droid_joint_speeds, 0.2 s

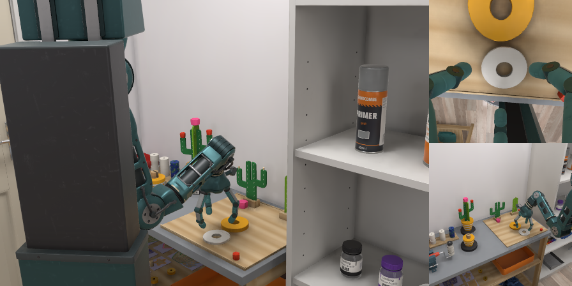R joints 45 6 113 39 -101 122, 365 -191 75, 0 0 -100, -90 -44 0, 82, tips 0 -50 153, 43 25 153, -42 25 153. Torso joints 713. Base. Camera -955 -390 724, 94 14 -30, 13 -99 -3

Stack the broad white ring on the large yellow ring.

[0.06, -0.08, -0.28, -0.04, 0.26, -0.24, 0.35, 0.000, 0.000, 0.000, 0.000, 0.000, 0.000, 0.000, 0.000, 0.000, 0.000, 0.000, 0.000, 0.00]
